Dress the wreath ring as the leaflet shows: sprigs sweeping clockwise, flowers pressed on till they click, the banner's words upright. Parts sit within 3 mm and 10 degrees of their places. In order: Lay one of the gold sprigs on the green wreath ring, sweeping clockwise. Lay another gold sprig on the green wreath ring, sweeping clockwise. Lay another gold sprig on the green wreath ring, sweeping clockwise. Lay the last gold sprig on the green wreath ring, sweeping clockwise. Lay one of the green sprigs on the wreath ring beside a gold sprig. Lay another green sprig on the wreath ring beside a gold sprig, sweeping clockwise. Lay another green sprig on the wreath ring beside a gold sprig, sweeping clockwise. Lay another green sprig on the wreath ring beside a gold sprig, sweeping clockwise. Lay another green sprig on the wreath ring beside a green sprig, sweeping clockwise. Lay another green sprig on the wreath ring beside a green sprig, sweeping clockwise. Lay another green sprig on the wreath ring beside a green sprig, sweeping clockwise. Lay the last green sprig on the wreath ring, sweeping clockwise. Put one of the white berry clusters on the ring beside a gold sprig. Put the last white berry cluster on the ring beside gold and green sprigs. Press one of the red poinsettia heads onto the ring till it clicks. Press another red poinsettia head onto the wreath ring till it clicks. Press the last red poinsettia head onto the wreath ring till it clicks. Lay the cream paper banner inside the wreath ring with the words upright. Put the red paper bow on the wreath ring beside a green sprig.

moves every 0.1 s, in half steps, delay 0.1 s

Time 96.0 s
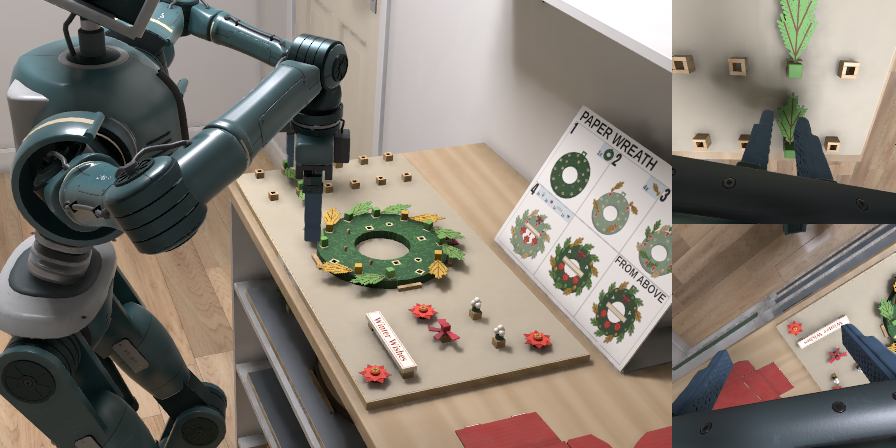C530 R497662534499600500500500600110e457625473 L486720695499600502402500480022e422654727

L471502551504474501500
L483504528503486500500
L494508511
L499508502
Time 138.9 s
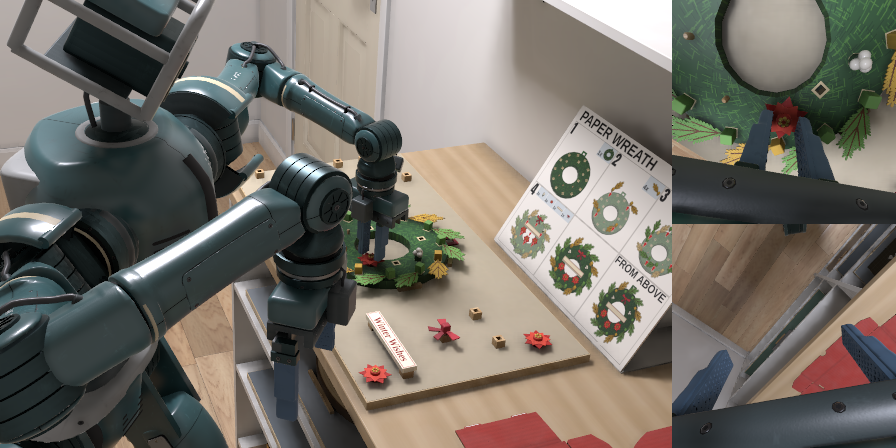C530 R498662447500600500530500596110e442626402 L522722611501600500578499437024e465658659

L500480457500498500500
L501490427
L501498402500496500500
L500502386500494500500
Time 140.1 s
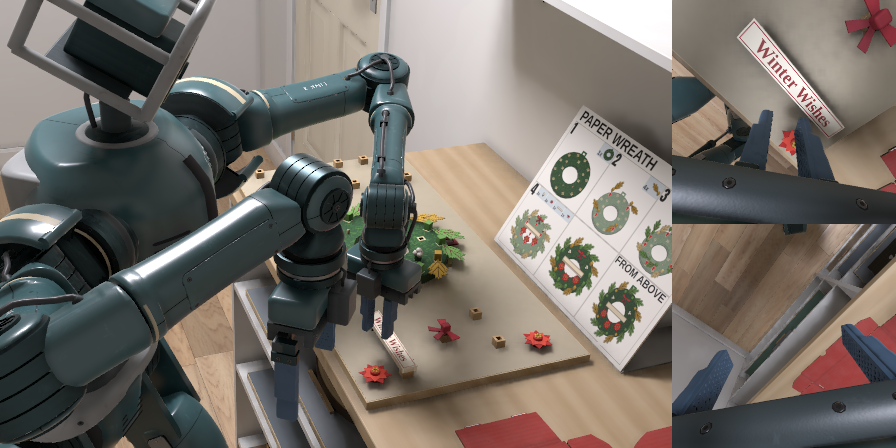C530 R498662447500600500530500596110e442626402 L523719547501600500583500445024e522648622

L500526442498498499500
L501522473
L501516493
hold
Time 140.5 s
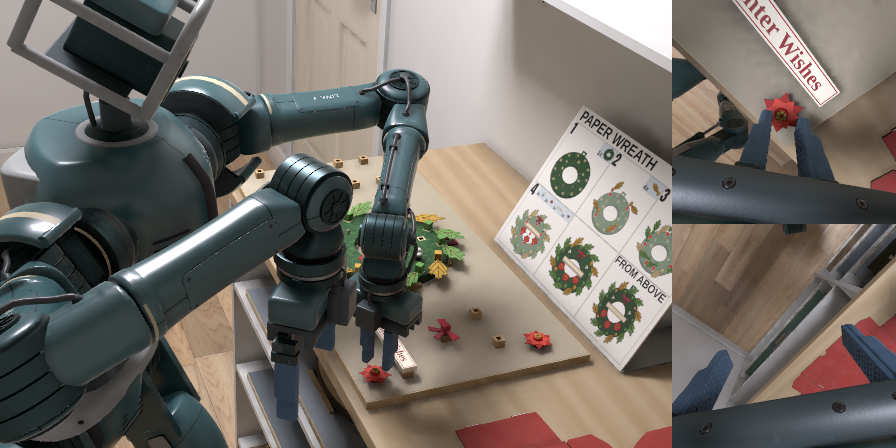C530 R498662447500600500530500596110e442625402 L523724536501600500584499446024e529650608

hold
hold
L497500500499500502500
L494504501
L496510502
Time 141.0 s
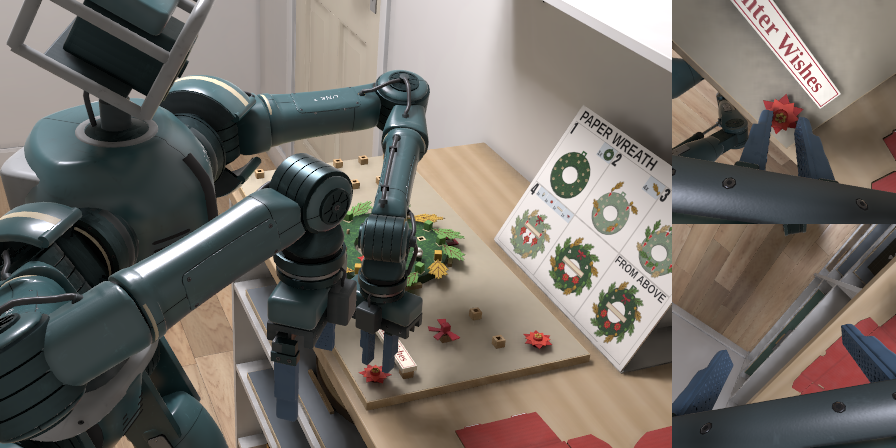C530 R498662447500600500530500596110e442625402 L523725536501600499584499446024e529650608

L499514502502500501493
L499512502
L498510499500500500500
L500506500
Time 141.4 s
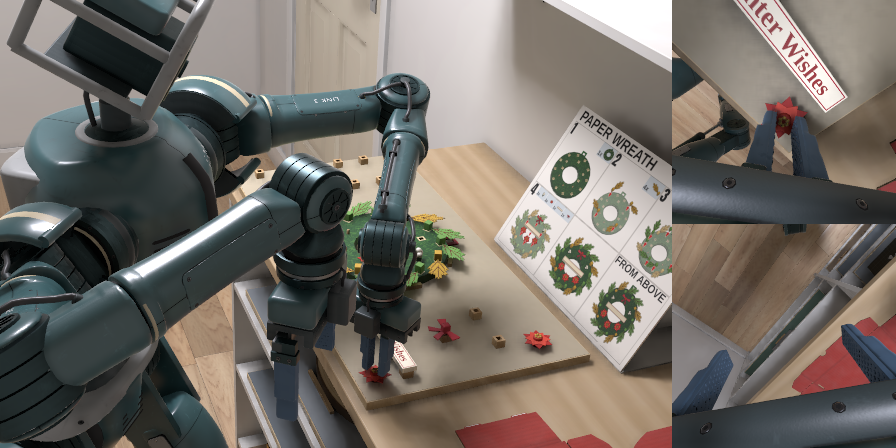C530 R498662447500600500530500596110e442625402 L522727536500600500584500446017e529652608

L500502500
hold
hold
L500502500500500500497
hold
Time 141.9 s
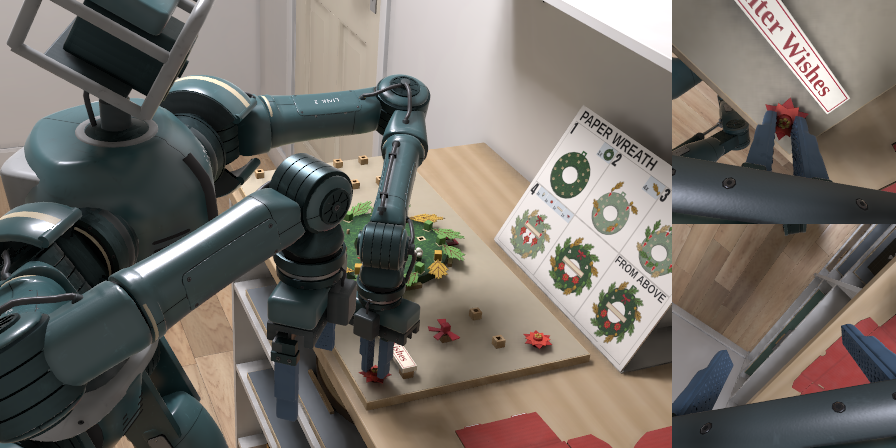C530 R498662447500600500530500596110e442625402 L522728536500600500584500446017e529652608

hold
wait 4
L500498500
L500492500
L500484500
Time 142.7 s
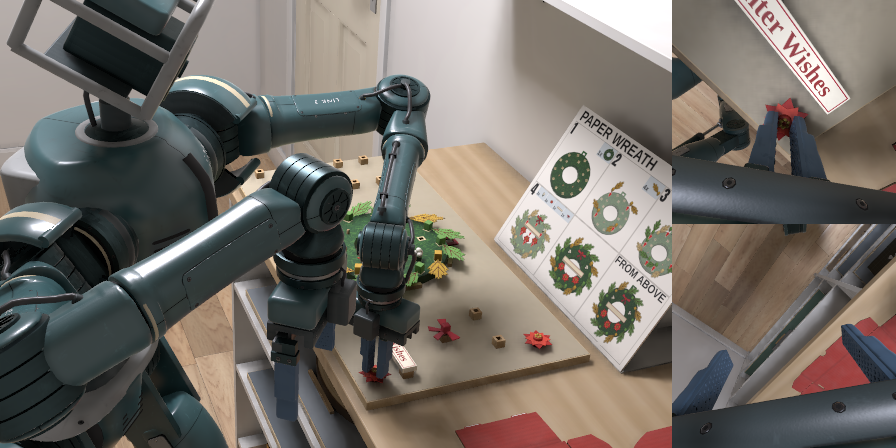C530 R498662447500600500530500596110e442625402 L522728536500600500584500446014e529652608

L500478500
L500470500
L500462503
L500462520
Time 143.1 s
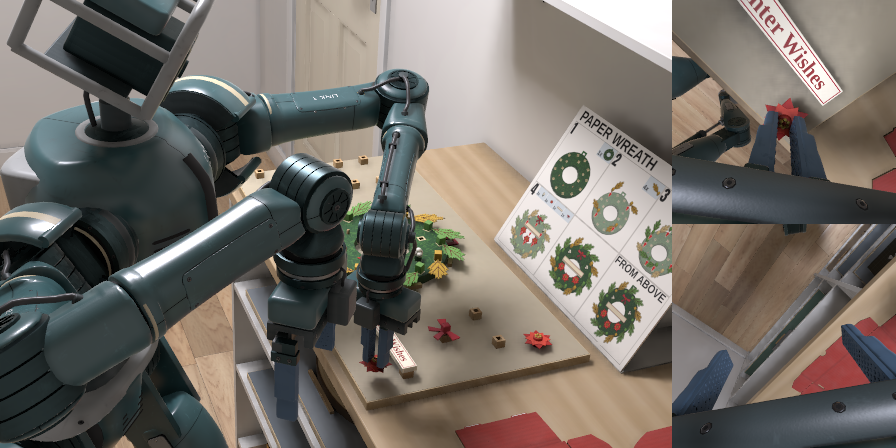C530 R498662447500600500530500596110e442625402 L522722536500600500584500446014e529650609

L495466542500502500500
L490476571500504500500
L487488594500504500500
L487496611500504500500
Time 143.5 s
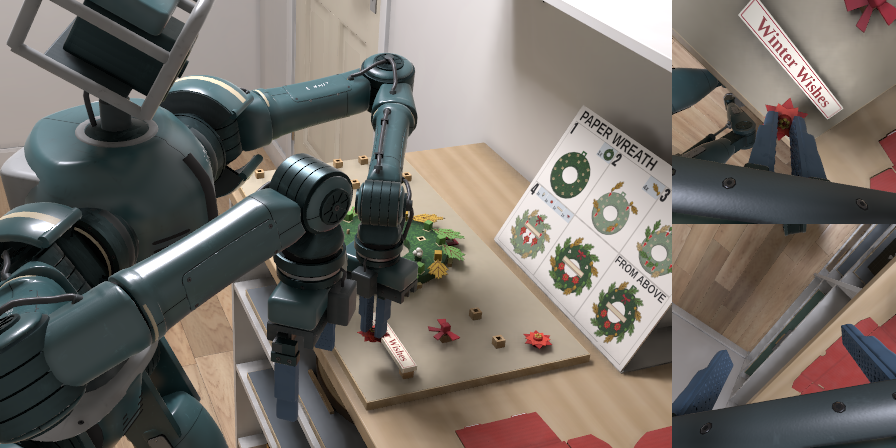C530 R498662447500600500530500596110e442625402 L521716548501600499583499444014e524647619

L486500616502504501500
L483500616502504501500
L483500619502504501500
L485500617502504501500
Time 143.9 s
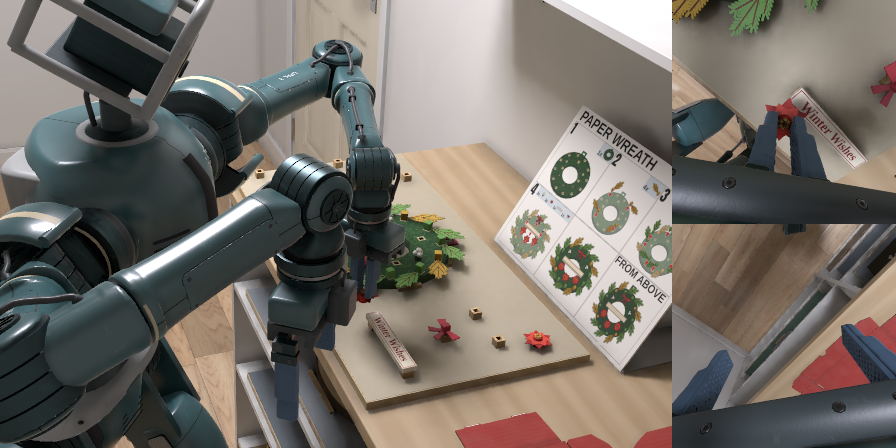C530 R498662447500600500530500596110e442625402 L517715573500600499581499442014e503650643

L485500617500504500500
L483500619500504500500e346536545
L485500617503504500500e359536525
L487504611503504500500e373532510
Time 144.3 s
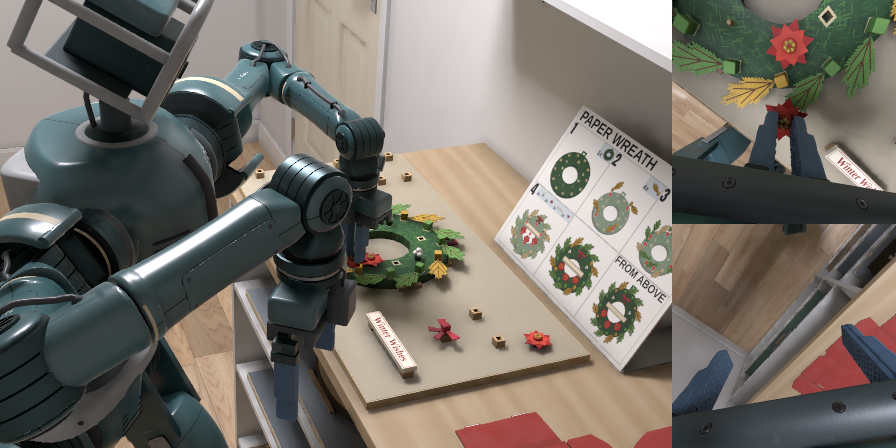C530 R497662447500600500530500596110e442626402 L514715599500600499579499439014e471657658

L489510605502504501500e393520500
L490516584e425514495
L494520556
L498518529
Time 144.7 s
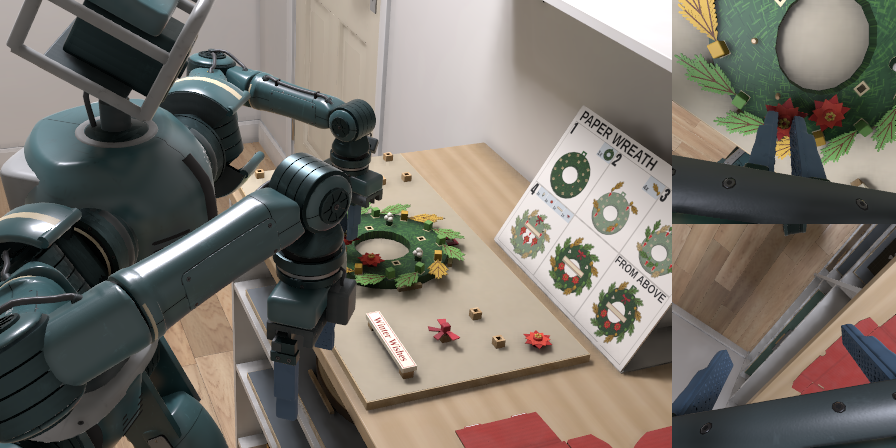C530 R497662447500600500530500596110e442626402 L511718619500600499578499438014e448662658

L498514509
hold
hold
L501500498500502500500
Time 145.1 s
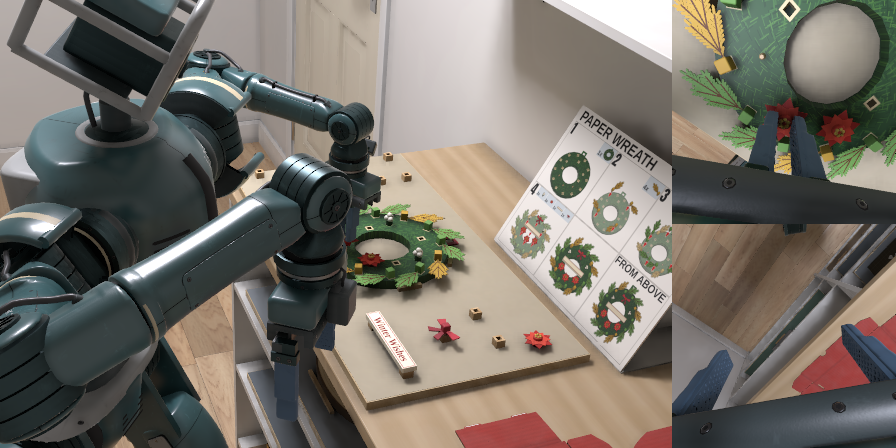C530 R498662447500600500530500596110e442626402 L511720621500600500578500438014e445662658

hold
hold
hold
L500502500500498497500
L500504500
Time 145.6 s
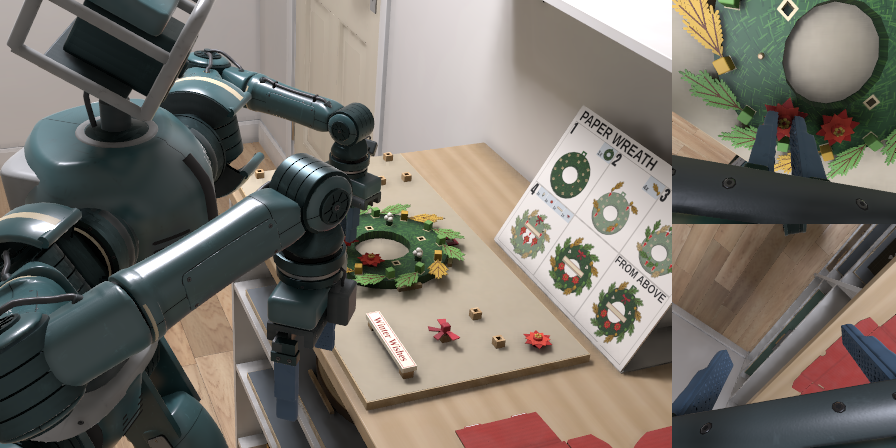C530 R498662447500600500530500596110e442626402 L511720621500600500578500437014e445662658

L500508500498500499500
L500510500
L500512500
L500512500
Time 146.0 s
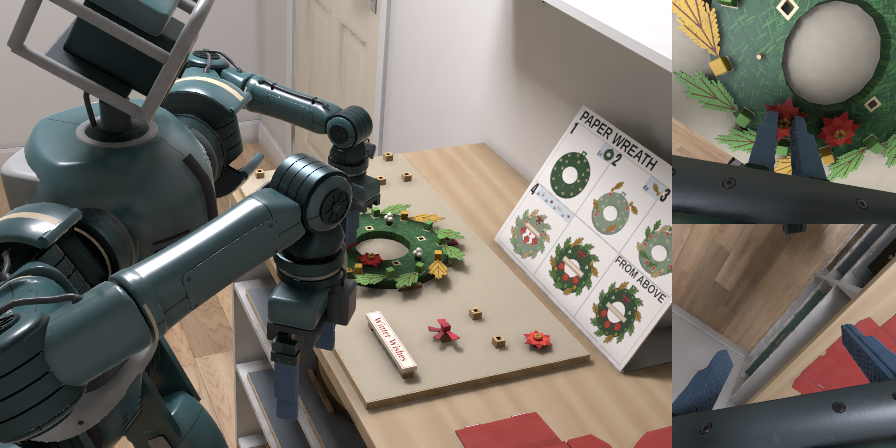C530 R498662447500600500530500596110e442626402 L511722621501600499578498437014e444662658

L500512500
L500512500
L500512500
L500514500
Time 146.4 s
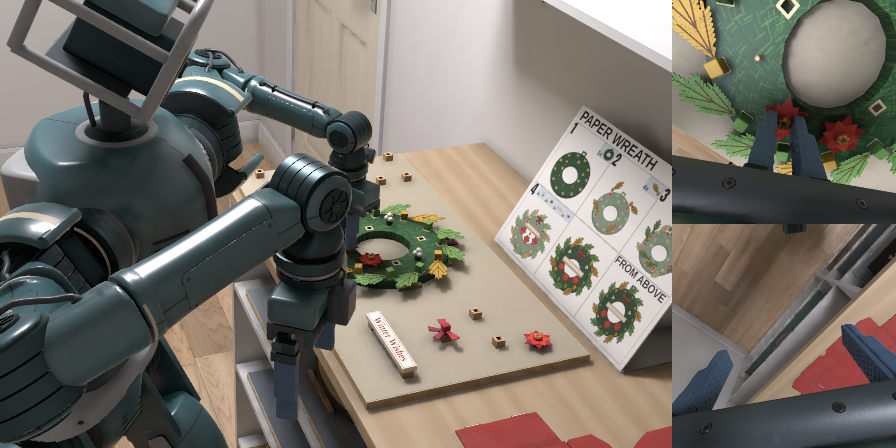C530 R497662447500600500530500596110e442626402 L511724621502600499578498437015e445662658

L500516500
hold
hold
L500508500499500502509
L500500500
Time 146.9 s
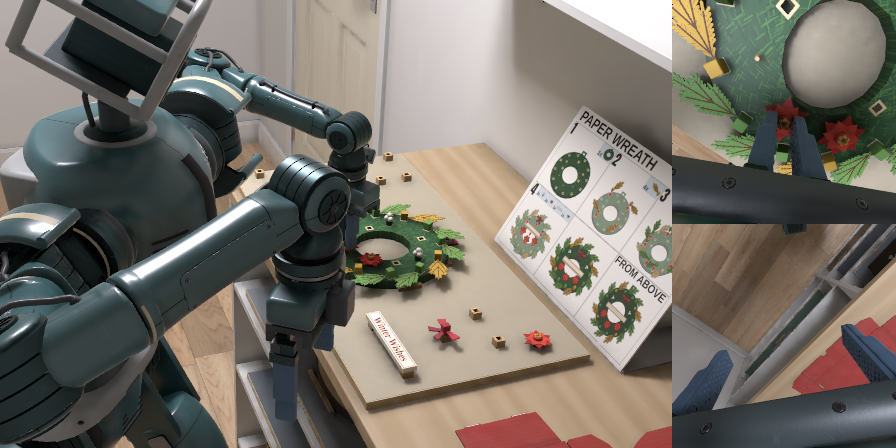C530 R497662447500600500530500596110e442626402 L511724621502600500578498437015e445661658

L500498500
L500496500e496510499
L500482500e493508499
L502472497
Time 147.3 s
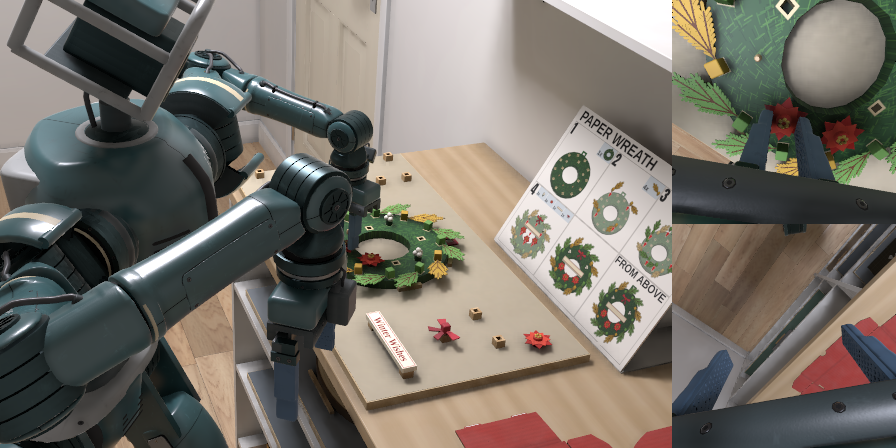C530 R497662447500600500530500596110e442626402 L511724621501600499578499437024e445662658

L515472487500496500500
L534480473500492500500
L558490459500486500500
L574498444500482500500
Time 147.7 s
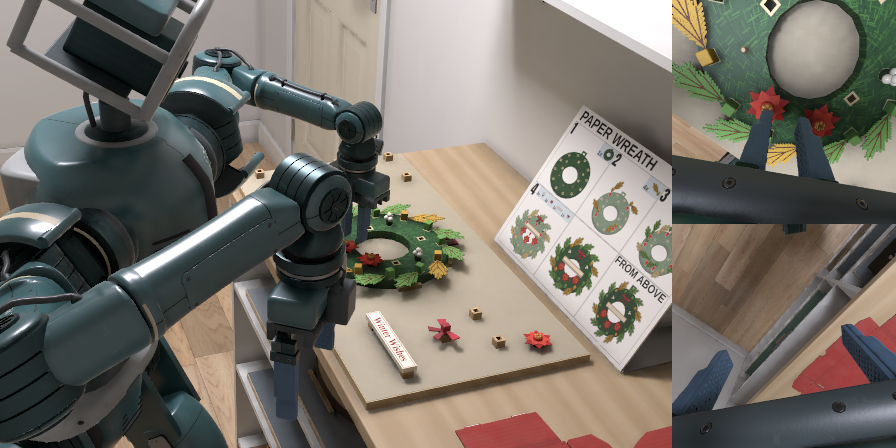C530 R497662447500600500530500596110e442626402 L516718617501600499580499441024e450661659

L586502432500480500500
L591502429500478500500
L591500429501478498500
L592500427501478498500
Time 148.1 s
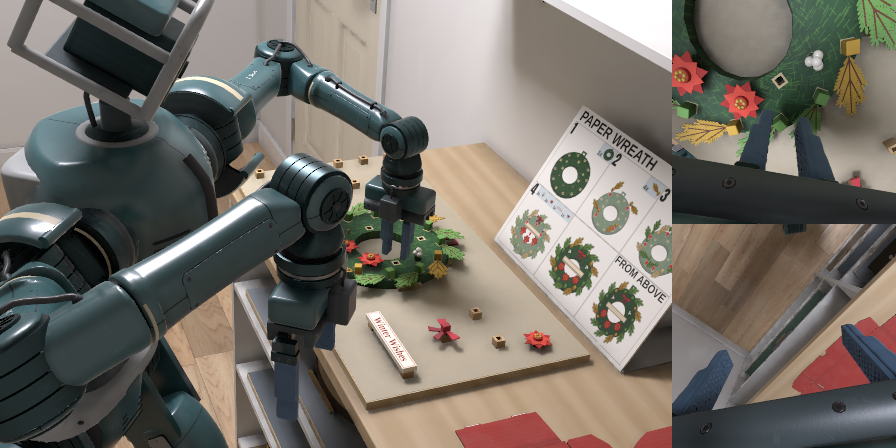C530 R498662447500600500530500596110e442626402 L535718603501600499589499454024e478656656

Re500500500 L592500427498478499500e611470442
L594500428498478499500
L592498430501478498500
L591502429500478500500
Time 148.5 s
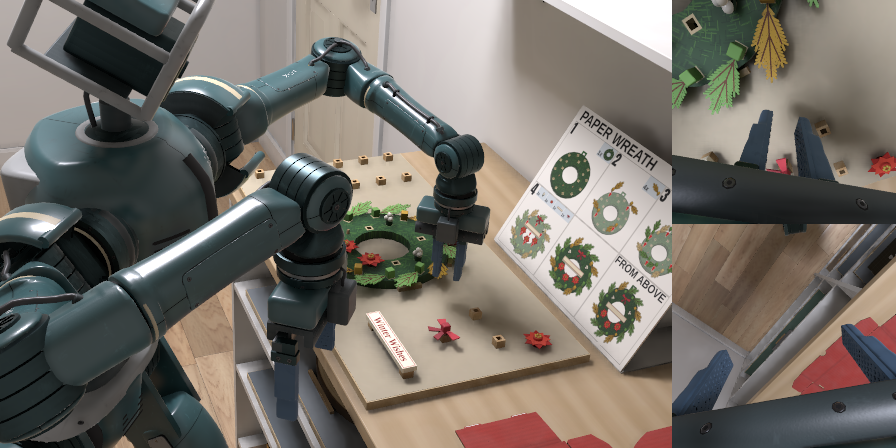C530 R498662447500600500530500596110e442626402 L555718587501600500595499470024e503649644

L594500428498478499500
L591502429500480497500e570494410
L587506431501480498500e561496405
L581512439501482498500
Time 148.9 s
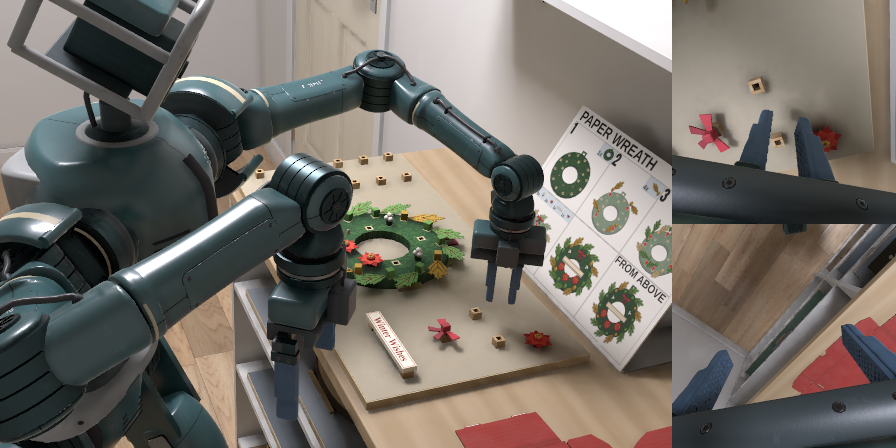C530 R498662447500600500530500596110e442626402 L575718571501600500599499486024e521648625

L562520452498486499500
L543524468498490499500
L521520486
L507514498
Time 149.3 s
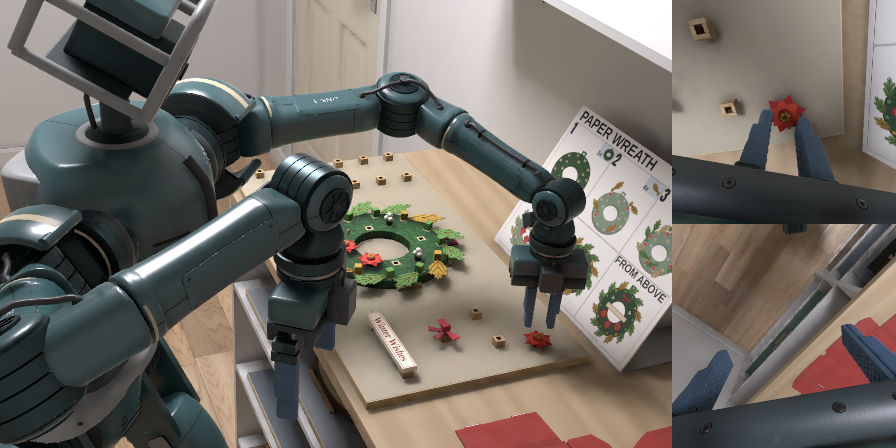C530 R498662447500600500530500596110e442626402 L587723561501600499600499496024e529651608

hold
hold
L500500500
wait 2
L498504499
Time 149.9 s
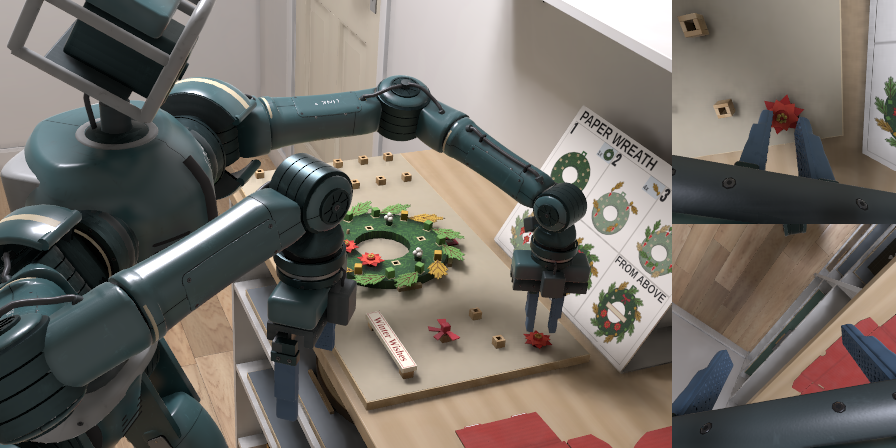C530 R498662447500600500530500596110e442626402 L588724561501600499600499496024e530652607

L496508495
L498512496
L498514499500498500493
L500514500
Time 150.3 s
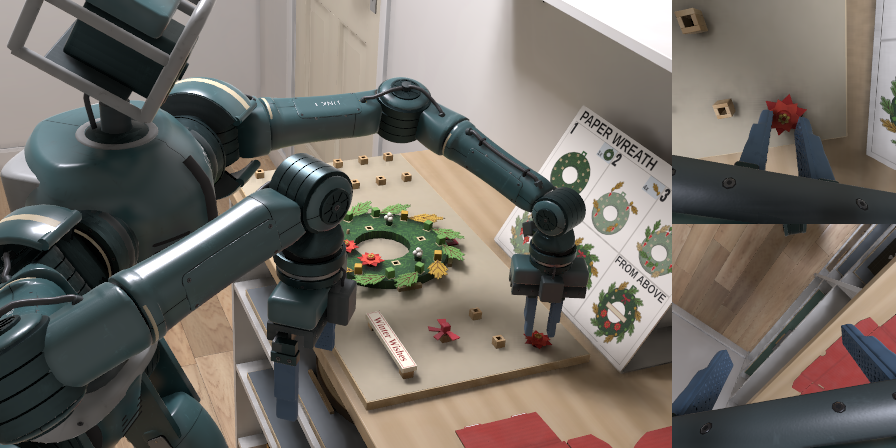C530 R498662447500600500530500596110e442626402 L587726561501600499600499496024e530653607

L500510500
hold
hold
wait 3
L500502500500500500497
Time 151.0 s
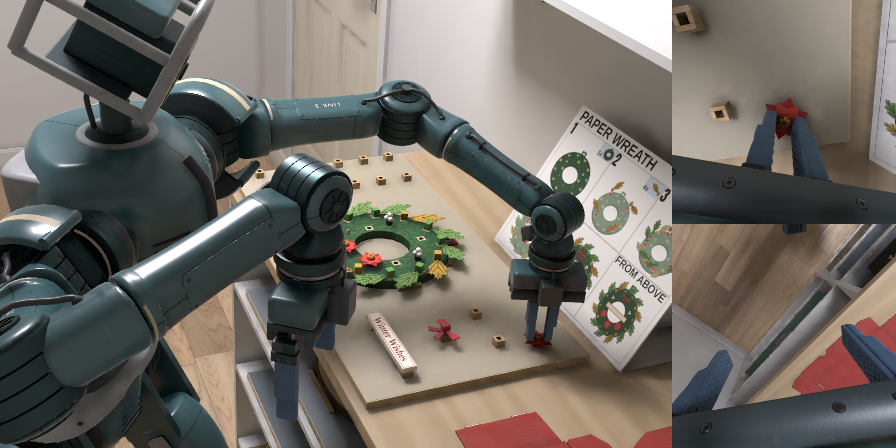C530 R498662447500600500530500596110e442626402 L587727561501600499600499497017e530654606

L500504500
hold
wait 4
L500498500
L500492500
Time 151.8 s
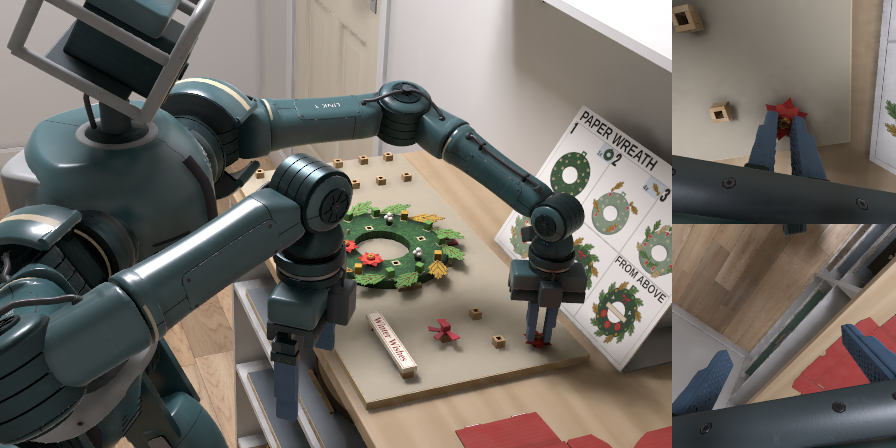C530 R498662447500600500530500596110e442626402 L587728561501600499600499497014e530654606

L502484501
L500476500
L500468500
L499464502e496474505
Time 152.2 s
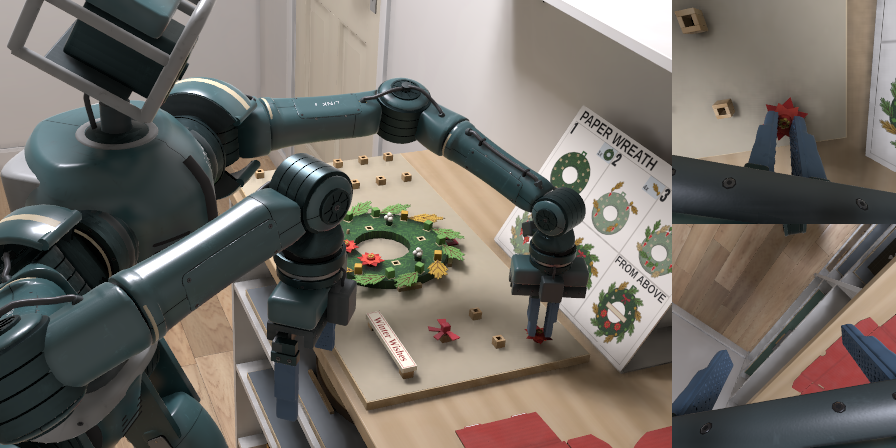C530 R498662447500600500530500596110e442626402 L587725561501600499600499497014e530653607

L487462513500498500500e491474521
L471464528502496501500e482480542
L451476550500492500500e471484566
L437492565500490500500e454488586
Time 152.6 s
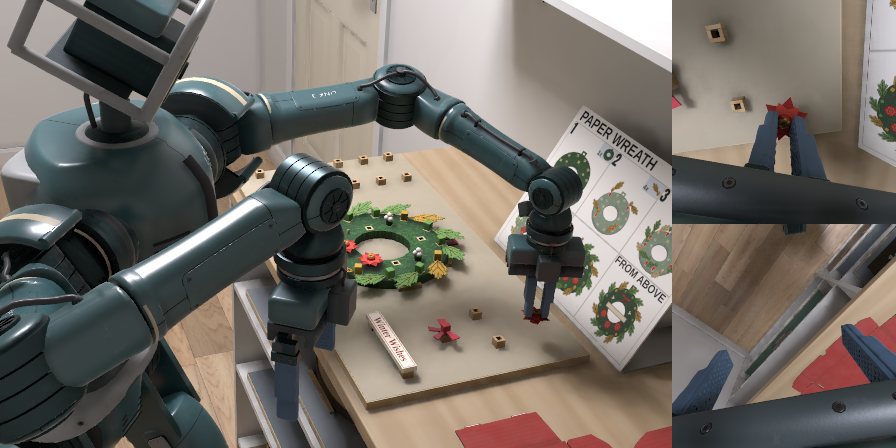C530 R498662447500600500530500596110e442625402 L584717564501600500600499498014e528648612

L425500576500488500500
L421500578499488502500
L420500580499488502500
L419500581500488503500
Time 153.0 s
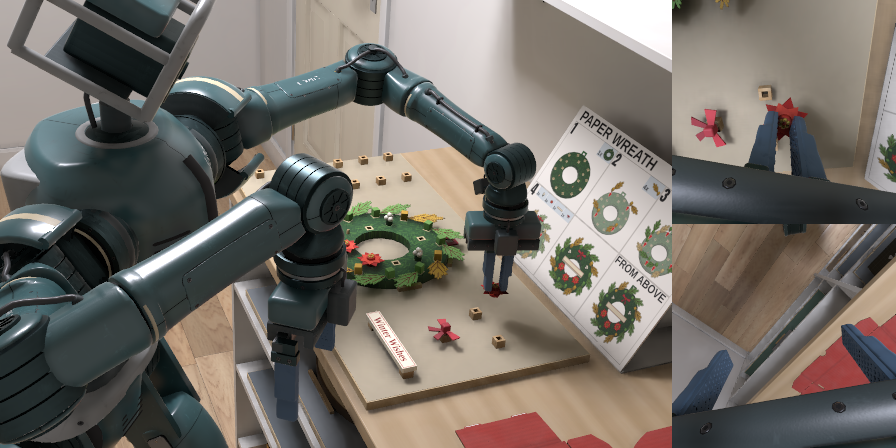C530 R498662447500600500530500596110e442626402 L569716579502600499600498506014e515647632

L418500583502488501500
L420500580500488500500
L419500581499486502500
L419500581500488503500
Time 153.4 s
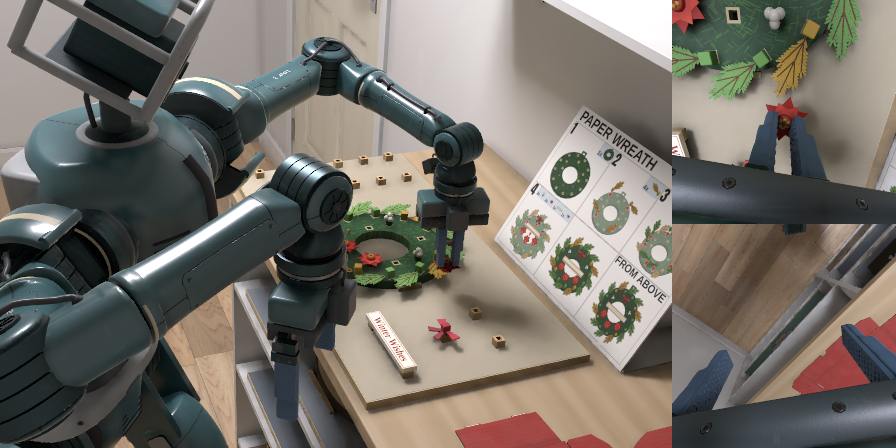C530 R498662447500600500530500596110e442626402 L551716597502600499599498516014e496651648

L421500578502488501500
L420500580500488500500
L419498581499488502500e378538519
L420500583500488503500e380542508
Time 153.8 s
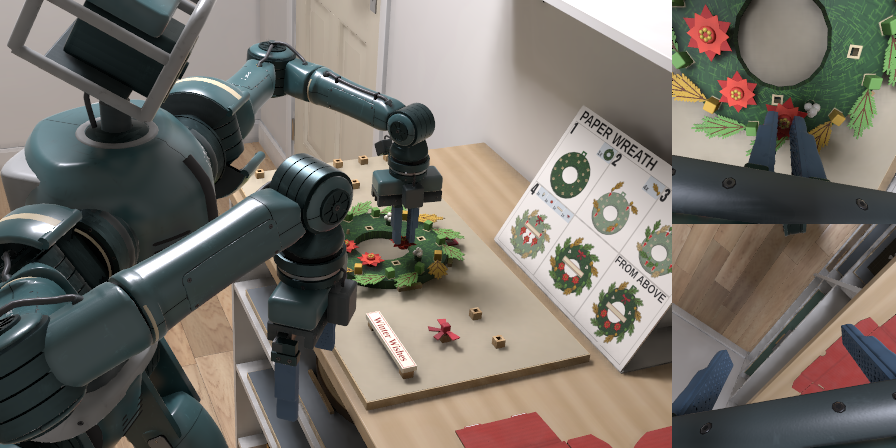C530 R498662447500600500530500596110e442626402 L534716615502600499597499525014e471657658

L425506576502488501500
L430510570500488500500
L445514554500492500500
L462520539502494501500e447512489
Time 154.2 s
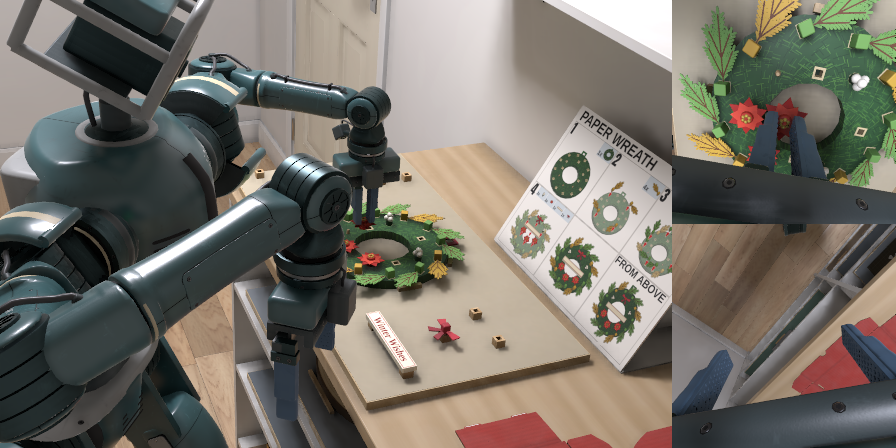C530 R498662447500600500530500596110e442625402 L517717631502600499594499534014e446665658

L482518519
L495514506
hold
hold
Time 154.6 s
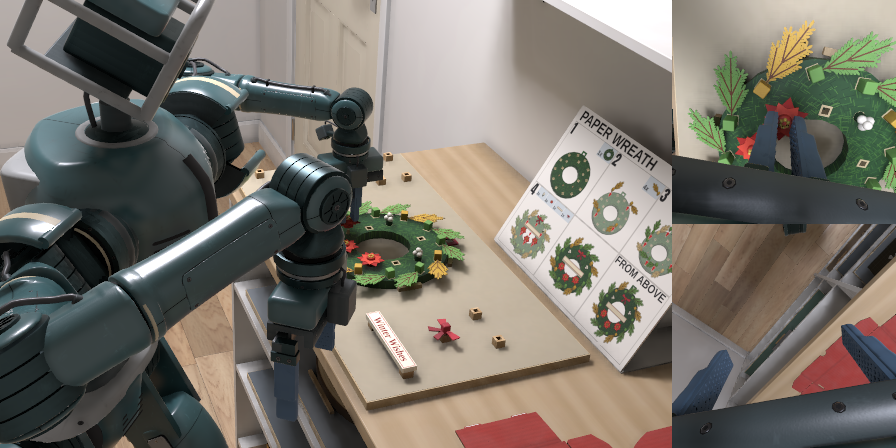C530 R498662447500600500530500596110e442626402 L512720637501600500593499536014e438666656

hold
L503500500
L506502499499498502500
L504504501
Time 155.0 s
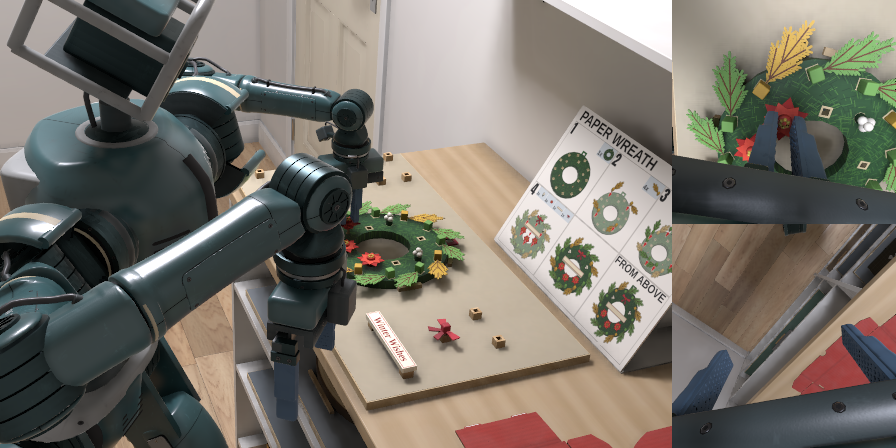C530 R498662447500600500530500596110e442626402 L512721637501600500593499536014e439666656

L503508500
L500510500
L500512500
L498512499
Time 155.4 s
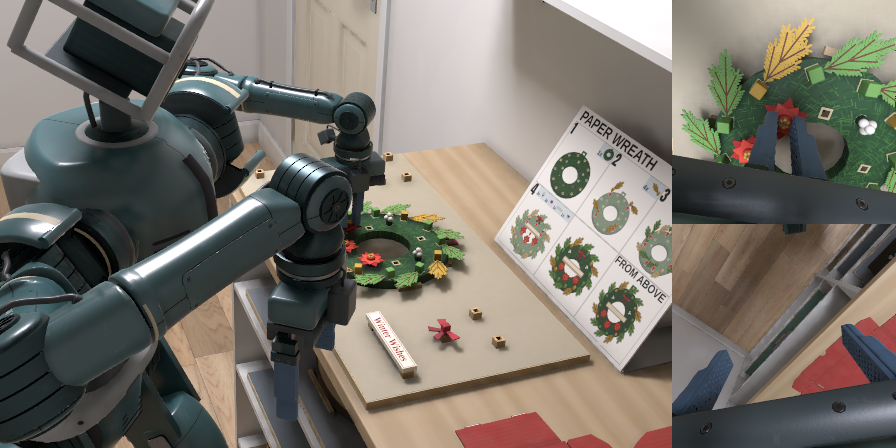C530 R498662447500600500530500596110e442626402 L513722637501600499593500537014e440666656

L498512499
L500512500
L500512500
L500514500
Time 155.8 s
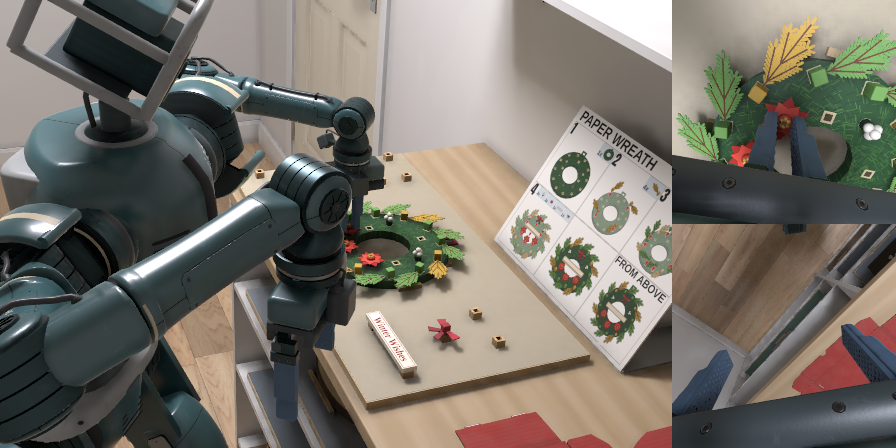C530 R497662447500600500530500596110e442626402 L512724636501600499593500537014e440665657

L500516500
hold
hold
L500506500498500499509
L500500500
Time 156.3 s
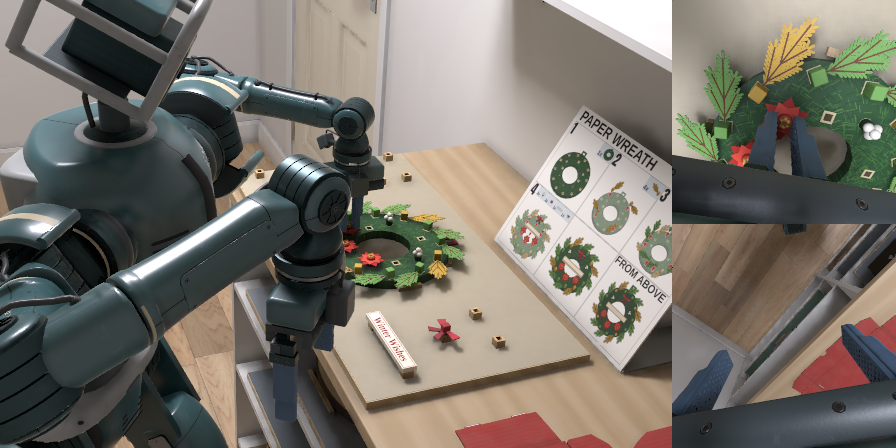C530 R497662447500600500530500596110e442626402 L513724636501600500593499537014e440665657

L500498500
L498496499
L500482500e501504498
L501470498500500500511e504506498
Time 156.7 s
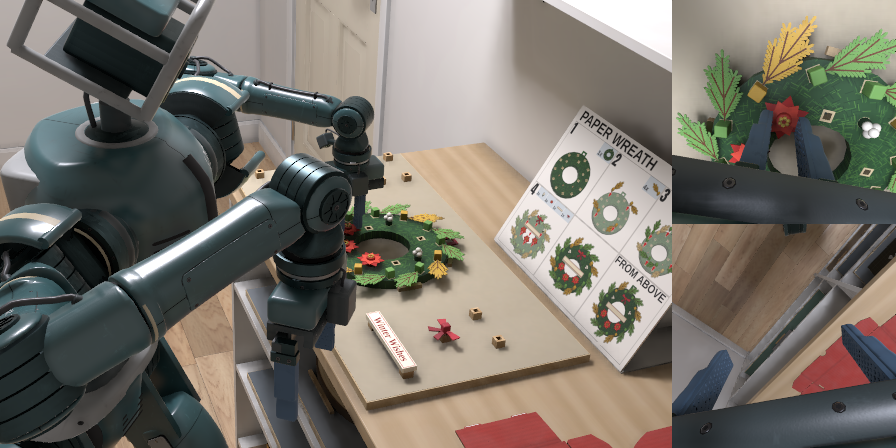C530 R497662447500600500530500596110e442626402 L512724636501600499593499537023e439665656

L504466482
L507470462
L512482436
L518494415e561492510
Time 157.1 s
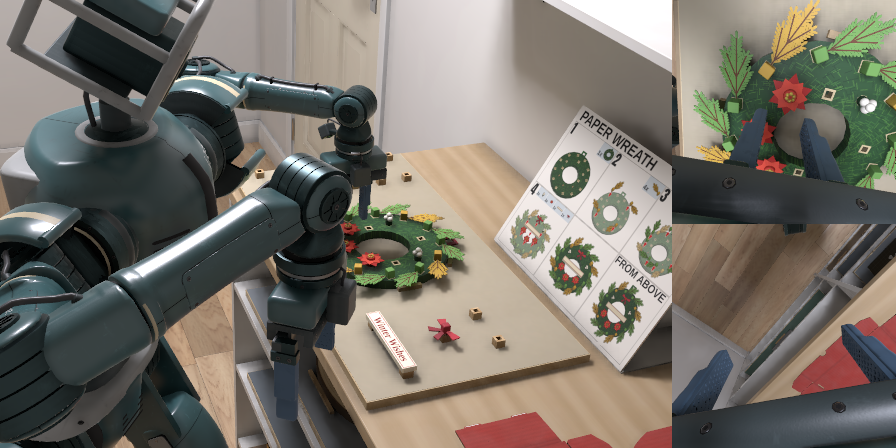C530 R497662447500600500530500596110e442625402 L514717631502600499593499537034e441665657

L518500402e577488509
L518500395e592480506
L518500392e604472500
L521500395e614466490
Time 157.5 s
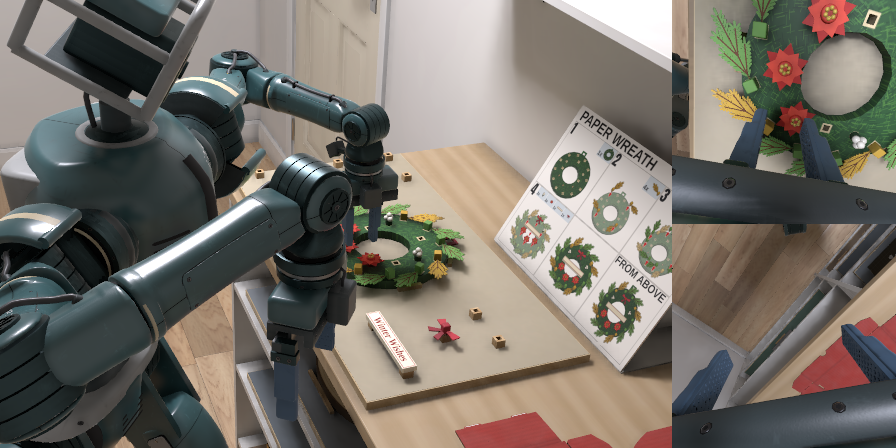C530 R498662447500600500530500596110e442626402 L518716609501600500593499537034e458662659

L521500395e624462477
L518500395
L518500392
L520500396498502499500
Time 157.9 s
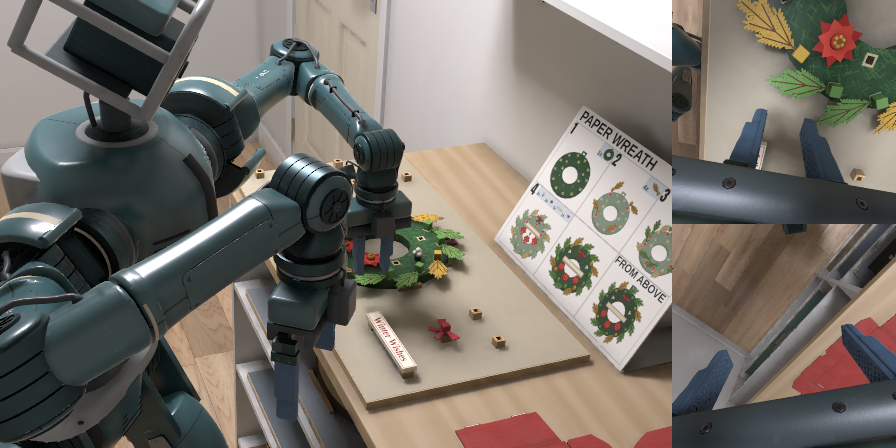C530 R498662447500600500530500596110e442626402 L522716586501600500593499537034e485654654

L519500401
L518500405e593470426
L514500427e568476436
L510500452
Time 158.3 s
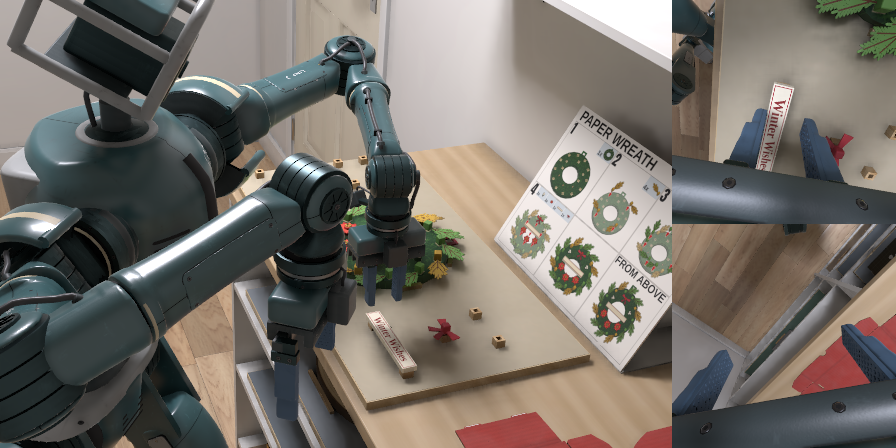C530 R498662447500600500530500596110e442625402 L526716564501600499593499536034e509647639

L506504476
L503508492
hold
L500502500
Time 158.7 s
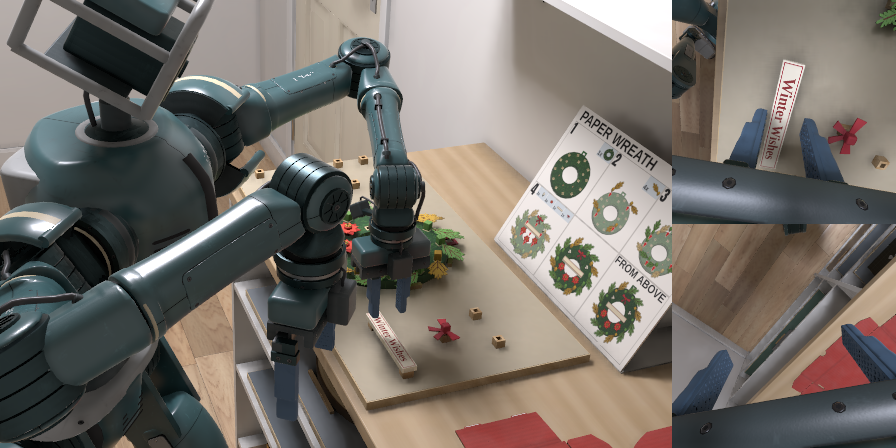C530 R498662447500600500530500596110e442625402 L527717560501600499593499536034e514645632

hold
hold
L502514491
L506526479502500501500
L507532475
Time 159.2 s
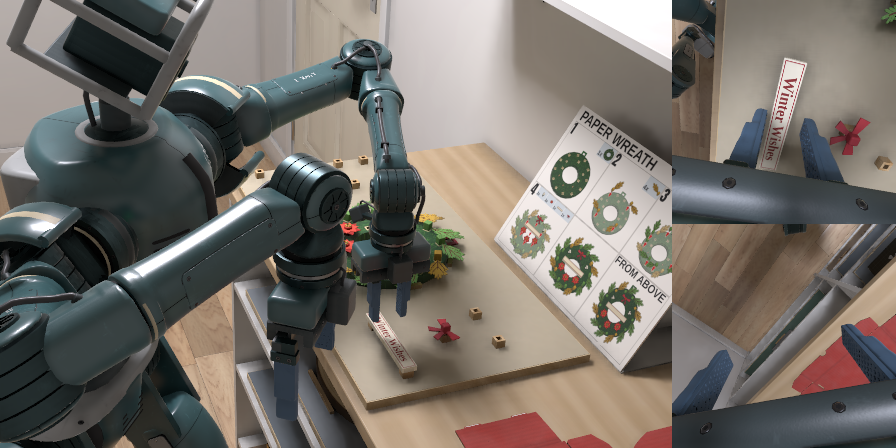C530 R497662447500600500530500596110e442625402 L527720558501600499593499536034e515646632

L508530476500502500500
L505522486
L501512496
L500512500
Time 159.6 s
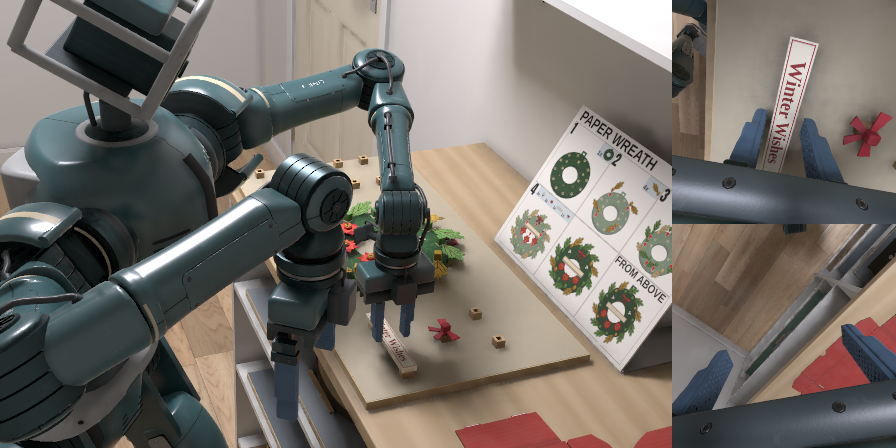C530 R498662447500600500530500596110e442625402 L529725554501600500594500535034e520648626

L500514500
L500514500
L500512500500500500497
hold
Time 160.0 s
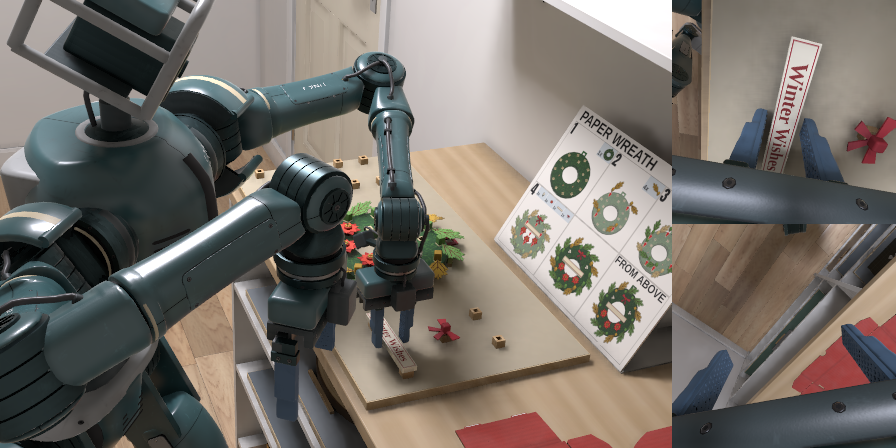C530 R498662447500600500530500596110e442625402 L528728554501600499594500535034e520649625

hold
hold
hold
hold
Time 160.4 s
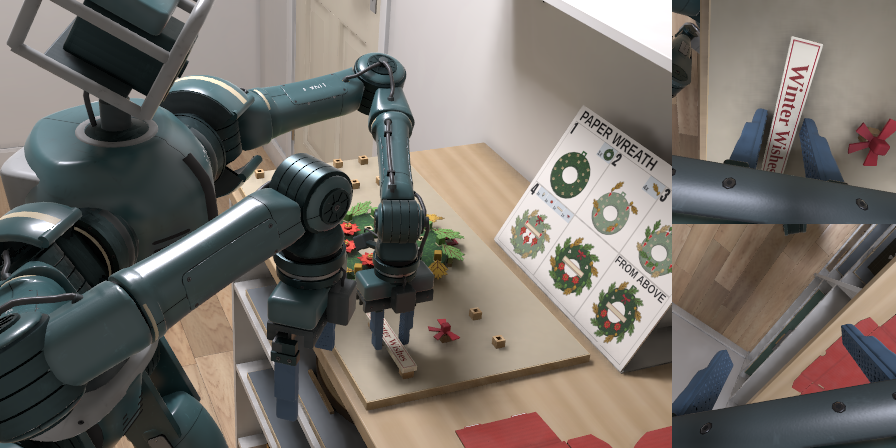C530 R498662447500600500530500596110e442625402 L528728554501600500594500535031e520650625

L500500500500500500497
hold
L500500500500500500497
hold
